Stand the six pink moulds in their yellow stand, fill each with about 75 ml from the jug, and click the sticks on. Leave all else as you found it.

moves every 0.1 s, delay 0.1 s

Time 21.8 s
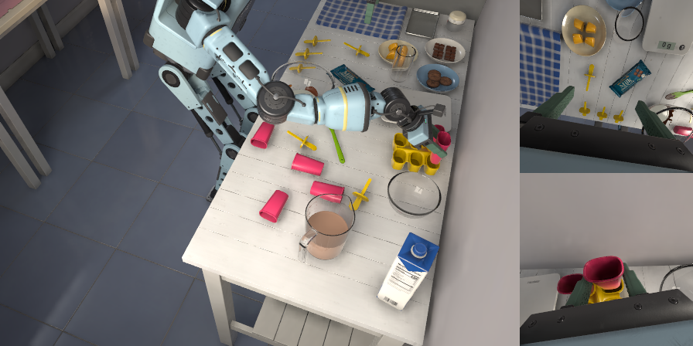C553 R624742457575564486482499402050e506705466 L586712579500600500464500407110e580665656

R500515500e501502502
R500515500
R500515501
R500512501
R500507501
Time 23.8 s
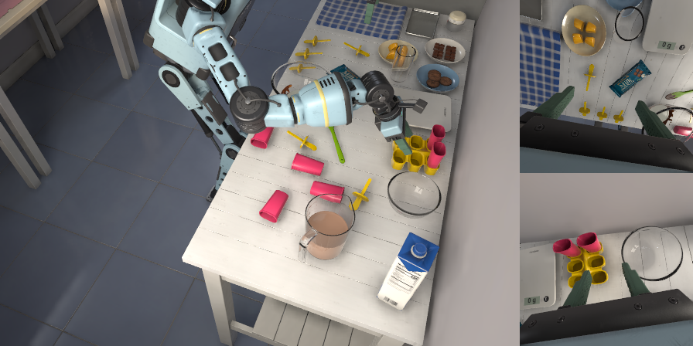C553 R593730451549587492478503402055e491697451 L586712579500600500465500407110e580666656

R436499468514505540500
R441503471512505539500
R447507474509505536500
R452511477507504533500
R459521482506503527500
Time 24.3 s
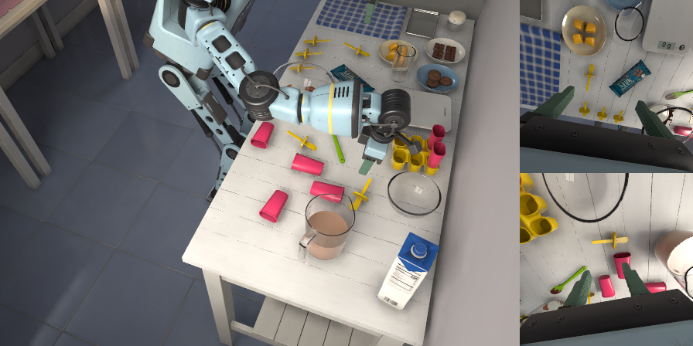C553 R559733434477597512465504406055e500685454 L586712579500600500464500407110e580666656

R468530488504503520500
R480530495502502511500
R490523499500500504500
R496513500
hold
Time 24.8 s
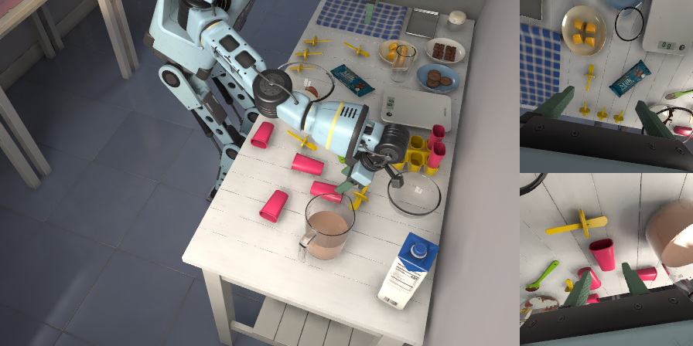C553 R549745431459590517462500407055e504689458 L586712579500600500464500407110e580666656

hold
R497512503500500500511
R493525505
R491531505
R492530506e491512498
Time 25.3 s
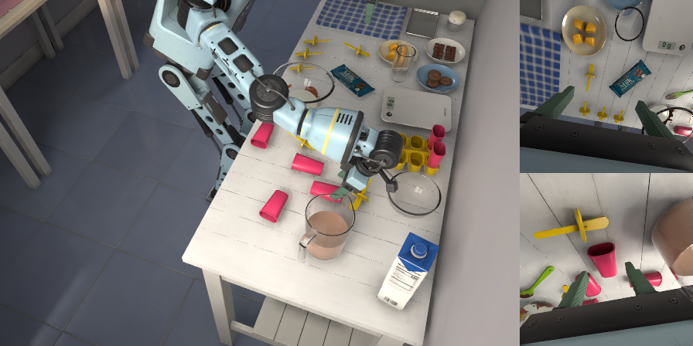C553 R547752432459590516462500407066e502693457 L586712579500600500464500407110e580666656

R493527505
R494521503
R497512501
hold
hold
